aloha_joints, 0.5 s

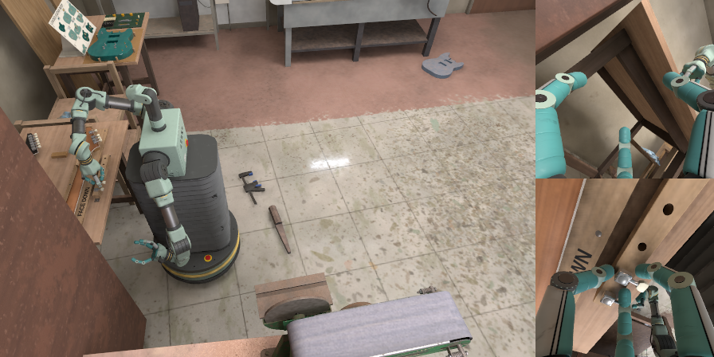R joints 113 0 -104 102 -94 86 71, 381 84 895, 0 0 -100, -100 -1 0, 32, tips 0 -24 146, 21 12 147, -21 12 147. L joints -15 34 -59 62 -72 -139 26, 225 321 629, 82 -1 57, -57 -6 82, 104, tips 0 60 146, 52 -30 147, -52 -30 147. Torso joints 244. Base. Camera -398 1419 2339, -4 -66 -75, -100 9 -3
[-0.254, 0.599, -1.036, 1.090, -1.263, -2.421, 0.458, 0.73, 0.000, 0.060, 0.146, 0.052, -0.030, 0.147, -0.052, -0.030, 0.147, 1.977, 0.001, -1.816, 1.787, -1.648, 1.499, 1.231, 0.22, 0.000, -0.024, 0.146, 0.021, 0.012, 0.147, -0.021, 0.012, 0.147, 0.244, 0.000, 0.000, 0.000]

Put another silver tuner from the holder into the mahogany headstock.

[-0.254, 0.599, -1.037, 1.090, -1.263, -2.421, 0.457, 0.74, 0.000, 0.060, 0.146, 0.052, -0.030, 0.147, -0.052, -0.030, 0.147, 1.976, 0.002, -1.816, 1.788, -1.648, 1.499, 1.232, 0.03, 0.000, -0.015, 0.147, 0.012, 0.007, 0.147, -0.011, 0.006, 0.147, 0.244, 0.000, 0.000, 0.000]
